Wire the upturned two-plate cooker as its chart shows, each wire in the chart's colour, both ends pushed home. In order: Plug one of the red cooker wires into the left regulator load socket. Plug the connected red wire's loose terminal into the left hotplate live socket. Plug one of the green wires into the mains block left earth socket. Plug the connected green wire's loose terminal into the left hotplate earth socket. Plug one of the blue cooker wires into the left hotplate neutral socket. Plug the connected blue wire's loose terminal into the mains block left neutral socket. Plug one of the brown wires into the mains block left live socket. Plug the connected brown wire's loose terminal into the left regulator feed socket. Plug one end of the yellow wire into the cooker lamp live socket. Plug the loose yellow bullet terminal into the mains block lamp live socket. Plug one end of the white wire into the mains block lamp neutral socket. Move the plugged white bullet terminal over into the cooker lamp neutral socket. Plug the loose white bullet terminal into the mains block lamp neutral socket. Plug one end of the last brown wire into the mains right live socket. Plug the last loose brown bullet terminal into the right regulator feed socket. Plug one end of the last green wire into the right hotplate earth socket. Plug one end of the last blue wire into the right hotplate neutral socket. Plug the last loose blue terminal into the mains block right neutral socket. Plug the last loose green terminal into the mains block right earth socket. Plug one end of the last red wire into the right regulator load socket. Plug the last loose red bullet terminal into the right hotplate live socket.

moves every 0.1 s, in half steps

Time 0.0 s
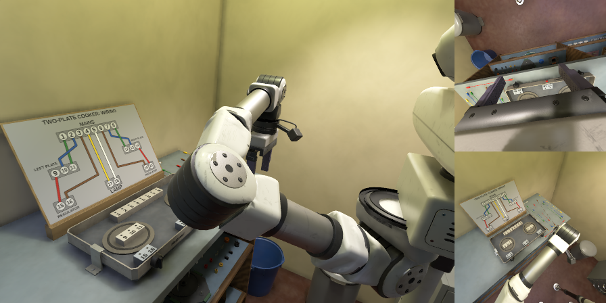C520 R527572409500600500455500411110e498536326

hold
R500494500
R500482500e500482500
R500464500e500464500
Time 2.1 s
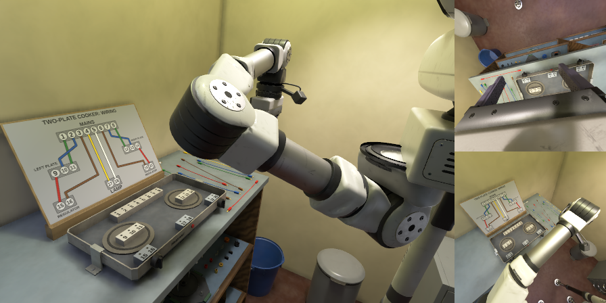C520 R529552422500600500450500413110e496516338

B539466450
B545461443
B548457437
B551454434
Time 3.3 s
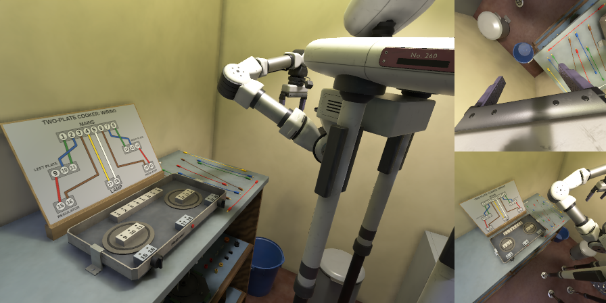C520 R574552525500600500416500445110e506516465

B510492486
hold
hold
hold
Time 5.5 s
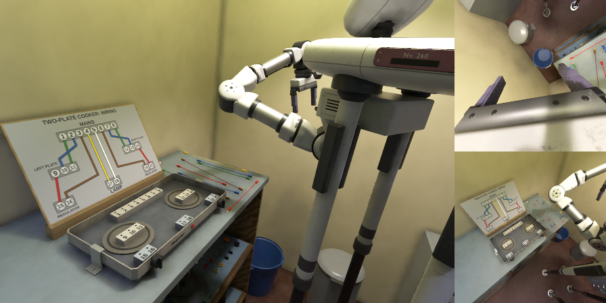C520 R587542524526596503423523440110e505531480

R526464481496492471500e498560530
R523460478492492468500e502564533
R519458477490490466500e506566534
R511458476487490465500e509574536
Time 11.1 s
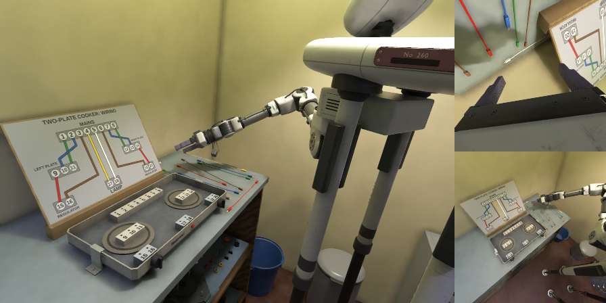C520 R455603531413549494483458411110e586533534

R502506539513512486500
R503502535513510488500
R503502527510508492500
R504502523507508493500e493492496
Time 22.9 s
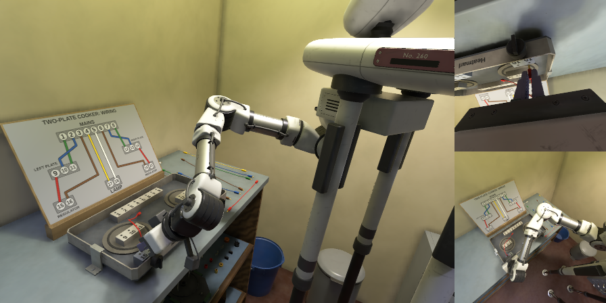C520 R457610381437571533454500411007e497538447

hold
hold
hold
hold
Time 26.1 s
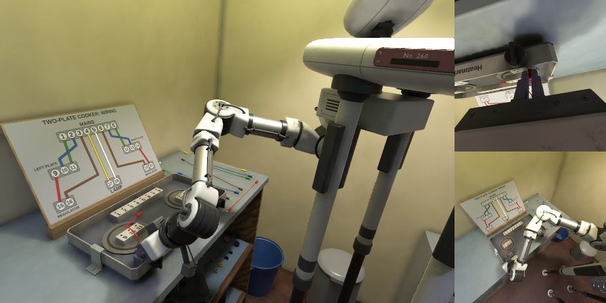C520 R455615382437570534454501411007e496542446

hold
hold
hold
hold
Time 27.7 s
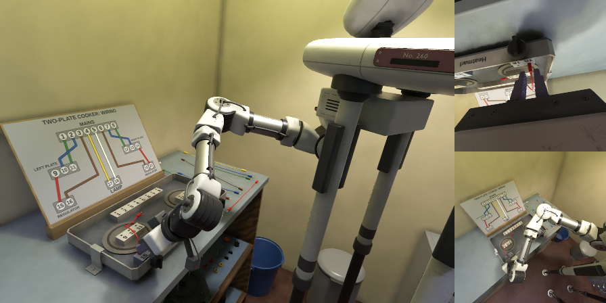C520 R458609381439572534455504411016e497539446

R509452506520486480500
R496452520528478471500
R486452532532472461500
R478452540536466454500e511464518
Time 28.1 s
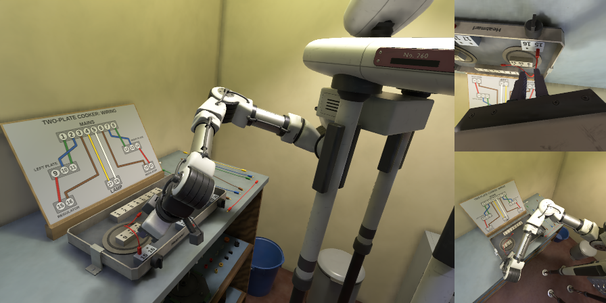C520 R458601384447576538471526408016e498532447

R475454546538462450500e511466516
R474460550539458448500e508474512
R473468554535458446500e506484513
R470478559531458445500e503492515
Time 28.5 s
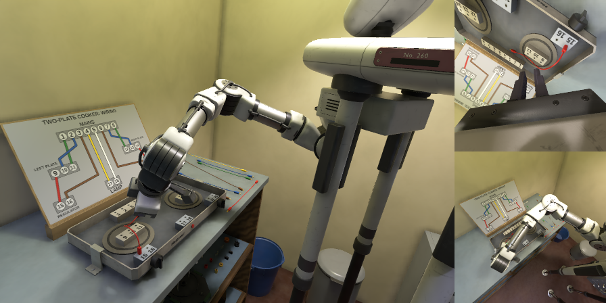C520 R452592395466581547515554417016e500527450

R468490561529458445500e500502510
R468502561527456444500e495512503
R468514559526456442500e494520499
R470524557522456441500e491528494
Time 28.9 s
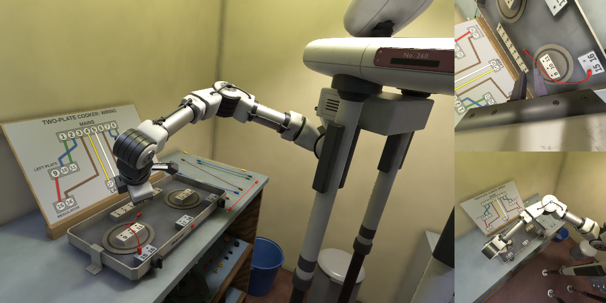C520 R445593407483582555558553438016e499528452

R472532551520456441500e490534488
R476544548518458438500e488542477
R479550543514458440500e490532467
R480552541511462443500e493530464
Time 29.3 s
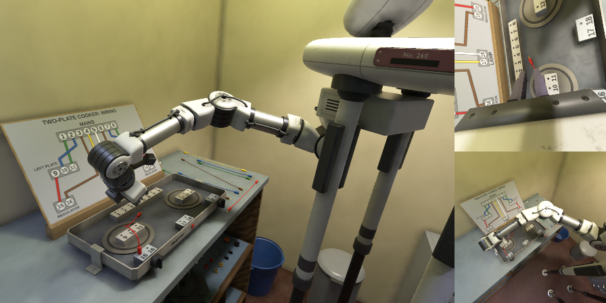C520 R441601416501579561590526464016e497535448

R483548535508466449500e492538466
R486546530506472458500e493542474
R491544525502480470500
R496544520501488484500
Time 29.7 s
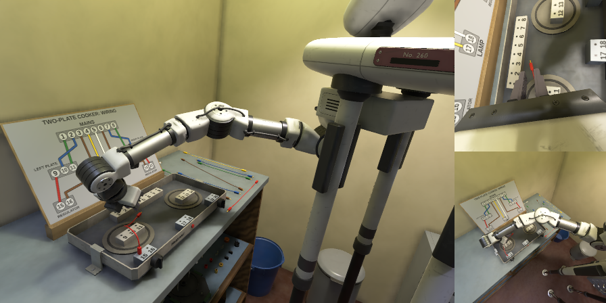C520 R438610422511575565598502481016e496543443

R501542515502496492500
R500528508
R500510502
hold
hold
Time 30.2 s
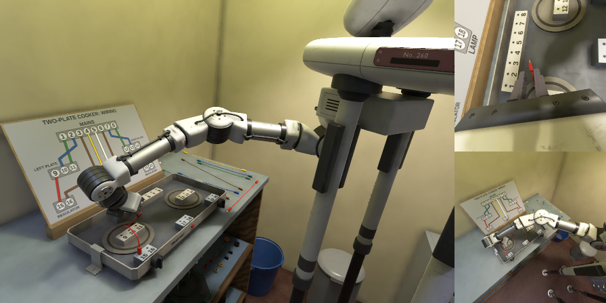C520 R438615424512575565598500482016e496547443

R502508509498496500500
R505518517494494501500
R506528524494494501500
R506528524494496501500
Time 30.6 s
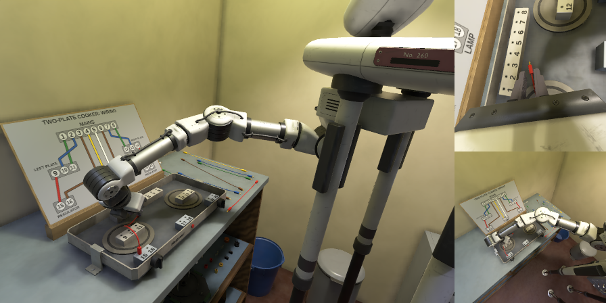C520 R439617426510576564599500484016e496546448

R506526520e502498523
R503518515
hold
R500504502
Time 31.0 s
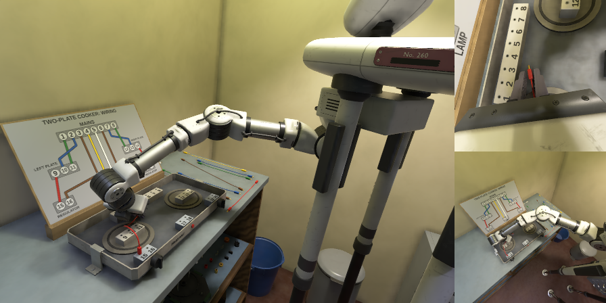C520 R440622429509577563599500486016e496547451

hold
R500500502500500500484
hold
hold
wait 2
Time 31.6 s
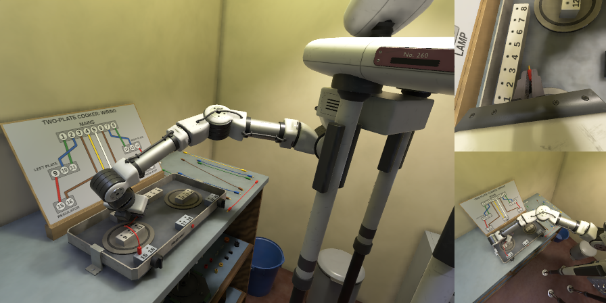C520 R439622430509577563599500486007e496547451

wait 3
R500480498497500504500
R500460498493502507500
R500446492485504513500
R499452485476508520500
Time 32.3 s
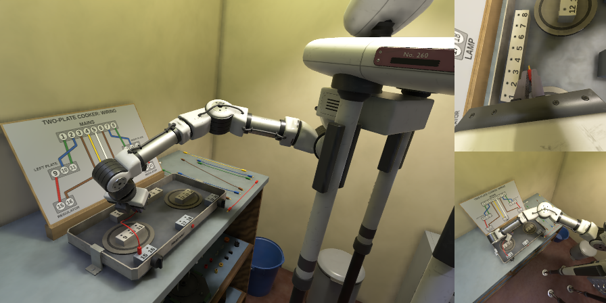C520 R440616429506581559599504484007e497542455

R497460473466512530500e518454563
R497468465456518536500e524460576
R496472456448520539500e528470585
R495476452441522539500e531484592
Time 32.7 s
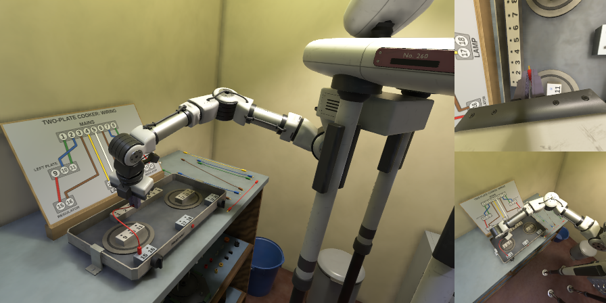C520 R439609422491593534594520471007e501534469

R496486448438522537500e533502592
R496492446436522534500e534516588
R497496444437522532500
R497496444435522530500
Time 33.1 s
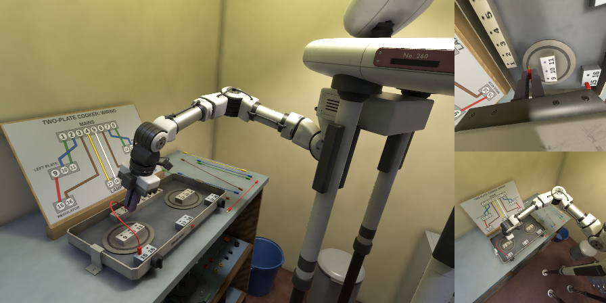C520 R438607412470595497581524447007e507536487

R495496442433522528500
R496494446434520524500e530568563
R497498453441514519500e527570550
R499504463450510515500
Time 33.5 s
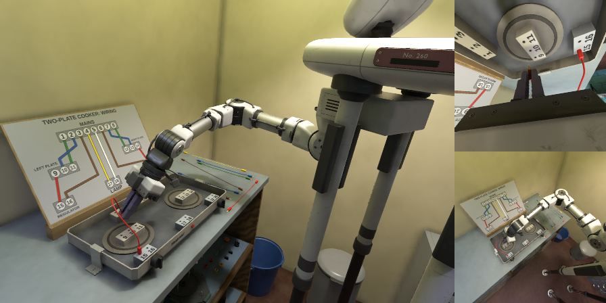C520 R438605402454582466571511430007e513548499

R498524477467506510500
R500536490483504505500
R499530496
hold
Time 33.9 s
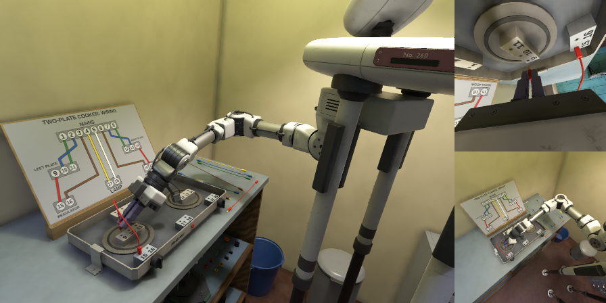C520 R438611398448571453568501426007e515560502

hold
hold
R500502502
R500504502
R500508502
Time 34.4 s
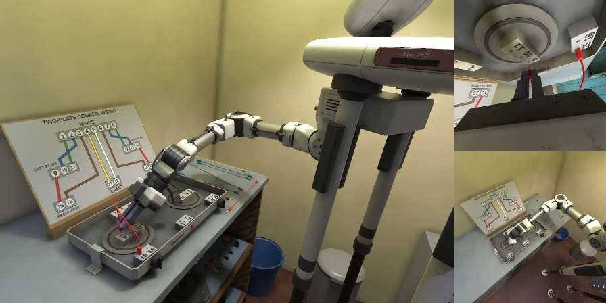C520 R437611398448571453568501426007e515560502

R500508500
R500510500
R500510500
R500512500e498502498
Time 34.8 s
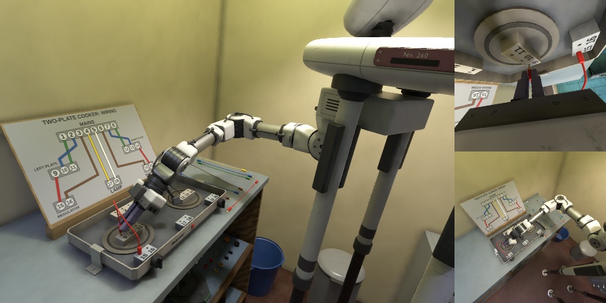C520 R437613398448571453568501426007e515561502

R500514500e498502498
R498516500
R498518500
R498522502
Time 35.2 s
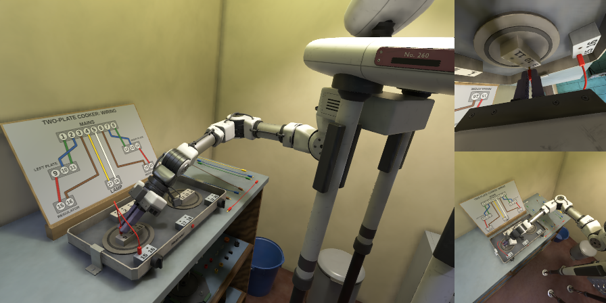C520 R438614398447570452568501426007e515562502

R498524502
R498528502
R498532500
R498534500
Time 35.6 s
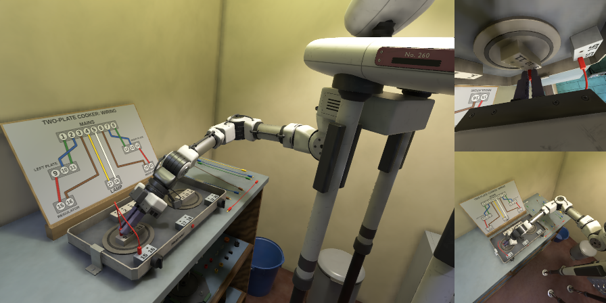C520 R438615398447569452568501426007e516563502

R498502500500500498500
hold
hold
hold
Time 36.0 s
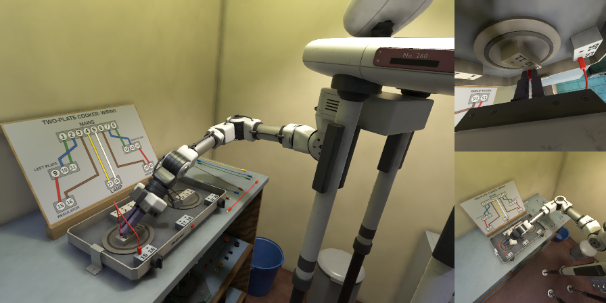C520 R438615398447570452568501427007e516563502

hold
hold
R498500500502502498500
R498498500
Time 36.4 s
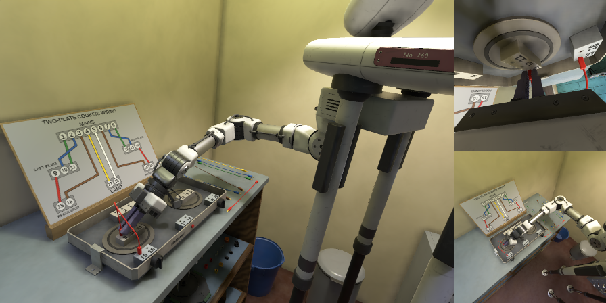C520 R438615398447570452568501426007e516563502

hold
hold
R498498500500500500510
R498498500500500500509
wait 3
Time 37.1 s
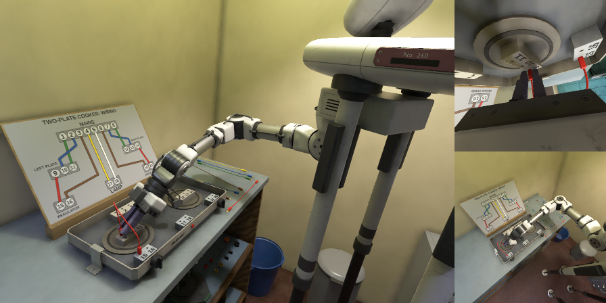C520 R437615398447571453567501426016e515562502

hold
R505490505
R515474515500500498500
R525460527499502494500
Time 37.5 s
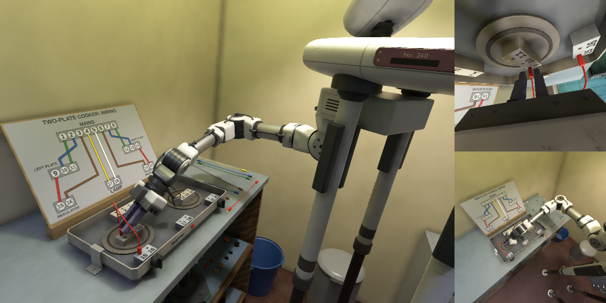C520 R438613399448571453567501426016e516561503

R532460537498504489500e528466534
R539468552495506483500e537464542
R548482568493508474500e549472550
R559494585492512466500e558486556
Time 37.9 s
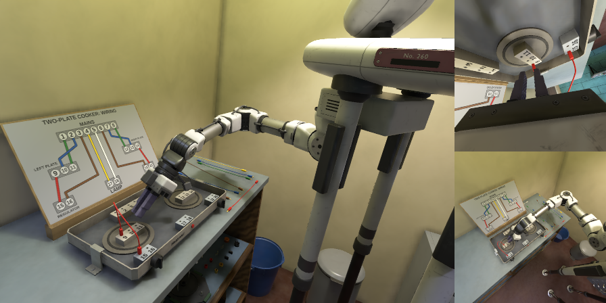C520 R446607409454575453564491423016e523555511

R561492594493514462500e565488555
R565498596494516460500
R565500596494516460500
R564502598496516458500
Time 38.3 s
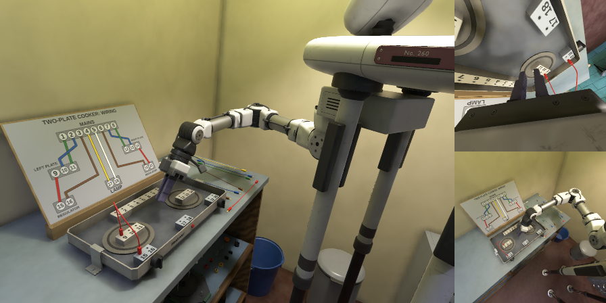C520 R459606428470583454550473418016e537554522

R564502598498516459500
R564500598498516459500
R564500598500516459500
R566502601500518459500
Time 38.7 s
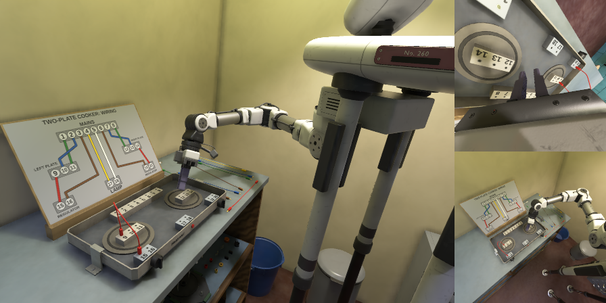C520 R471606448488588455532460414016e550554529

R566502599502518460500e555460519
R564500598502518460500e554456517
R564500600506518460500e545462511
R564500598506518460500e543480510
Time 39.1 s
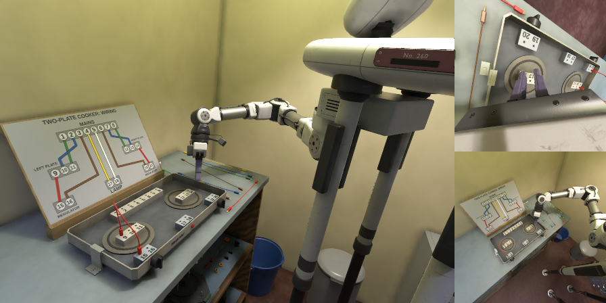C520 R484606467507590456509456411016e561548532

R564502598506518460500e539478508
R564500600508518461500e532474504
R564502600510516461500e530478504
R564502598510516459500e524474501
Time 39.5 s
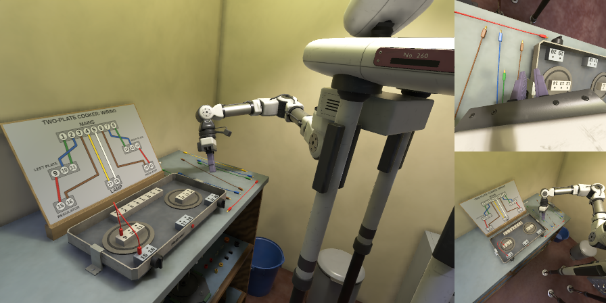C520 R497606487525588459487461409016e569543534

R566502599510516459500
R564500598514516462500
R564500598514516462500e515478499
R564502598516514462500e509478498
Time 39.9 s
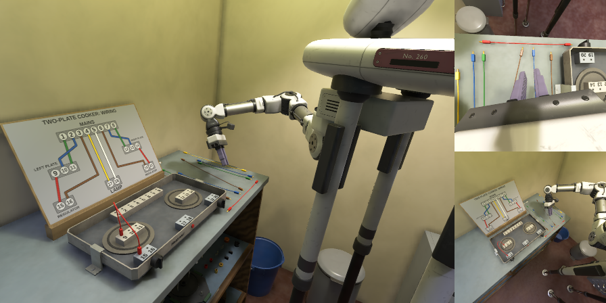C520 R510606506543582461467474409016e573539534

R564502598516514462500e497466493
R565508594518512463500e487466491
R565520586517512465500e491480494
R557540560513508474500e498508502
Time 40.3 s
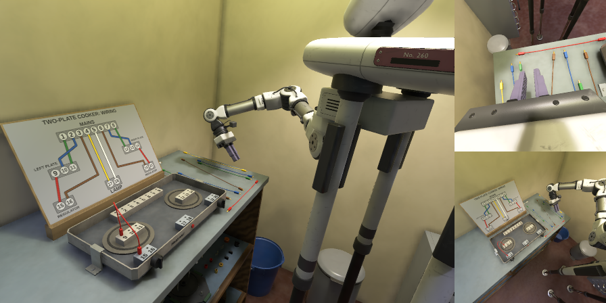C520 R523607525559573465454494411016e572534533

R544558525507504487500e505526507
R531566498503500494500e507532507
R521560488e507526505
R512542492
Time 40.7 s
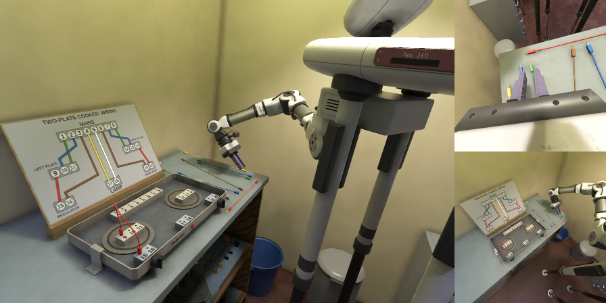C520 R530619527563570466452500412016e573539534

R505520495
R500506498
hold
hold
R507508497
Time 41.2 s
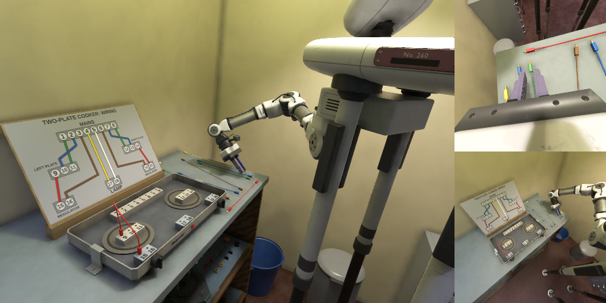C520 R531622527563570466453500412016e573540534

R514518492
R520526490
R521528488
R518524489500500502500
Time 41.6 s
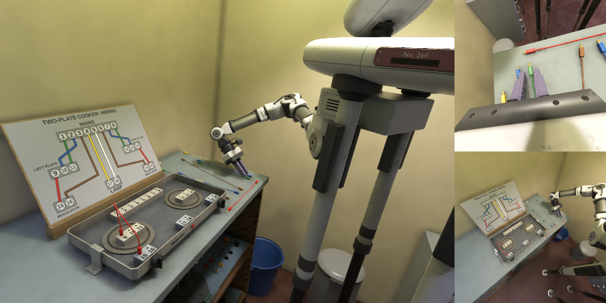C520 R534626525563570466453500412016e576542535

R514516492
R509508498
hold
R502502498
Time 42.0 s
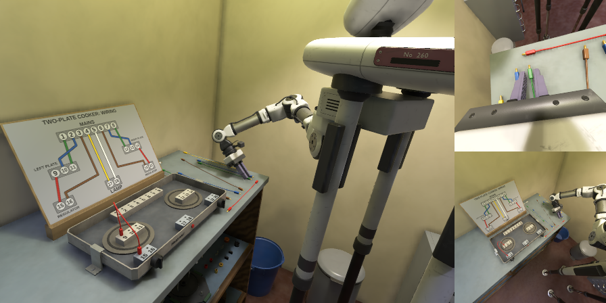C520 R536628524562570466453500412016e577543535

R502502498500502500484
hold
hold
hold
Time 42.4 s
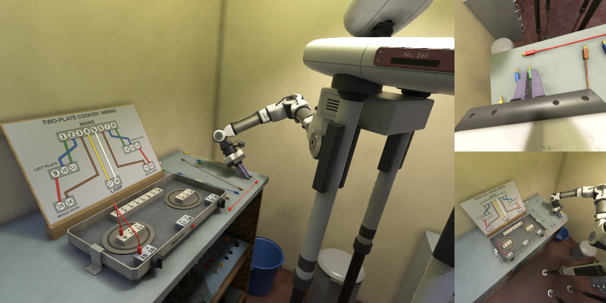C520 R536628524562571466452500412008e578543535

hold
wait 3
R500480500
R498458498504500501500e507464495
R492440488507500505500e510446492
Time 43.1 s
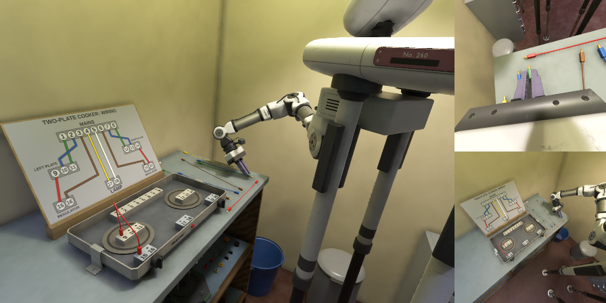C520 R536624524562571466452500412007e579540535

R483438474512502511500
R470434455518504514500
R461432439523504519500
R455428426526506521500e512440482
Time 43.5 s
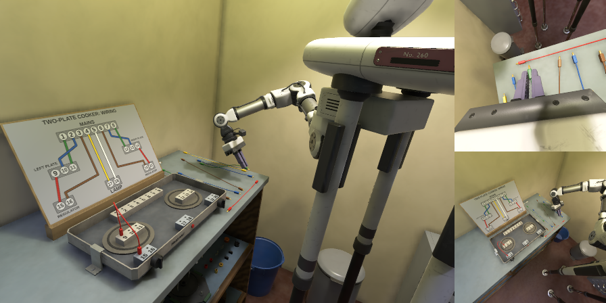C520 R530610514553582476450507414007e581528532

R452424421526508521500e516470491
R452422421524510521500e507486495
R450422421522510521500e496500499
R451420419523512519500e479484494
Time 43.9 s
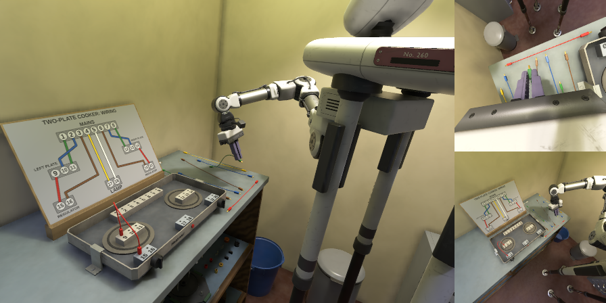C520 R520594498539592489443514419007e582523530

R449420417521514518500e465490493
R449420419519514516500e454476487
R449422417517516516500e441490488
R451422417516518513500e433476479
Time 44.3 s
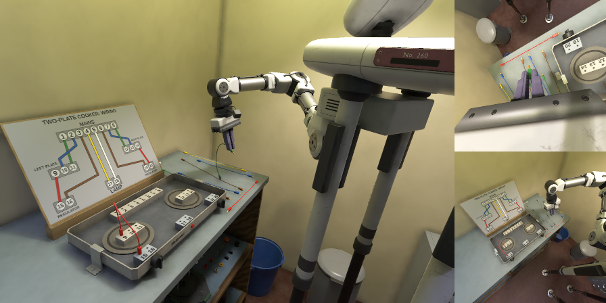C520 R511580484529596498435518426007e574519528

R449424415516518513500e423484477
R448430410514520511500e417472465
R447440404514522511500e406482461
R446452400515522509500e399486454
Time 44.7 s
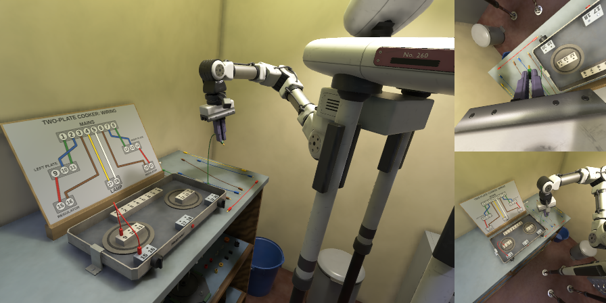C520 R500565464520598506422520440007e557514522

R447462396514522511500e393494444
R446476392515524509500e393492434
R446486390515524509500e393496424
R444498389515522509500
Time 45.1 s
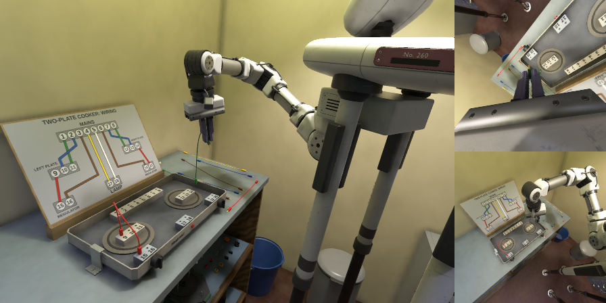C520 R489560442515598514413520455007e535513508

R437508394515522509500
R429522407518522510500e407508400
R418536421520522510500e411526401
R409554443522522512500
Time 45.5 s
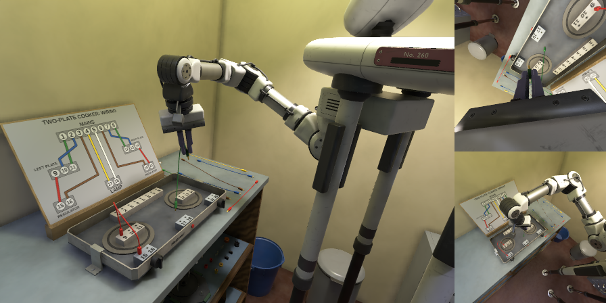C520 R477564426513597523407520469007e517514488

R403564465524520513500
R401572487526516513500
R398578500526512513500e457528420
R398580509528510514500e463528419
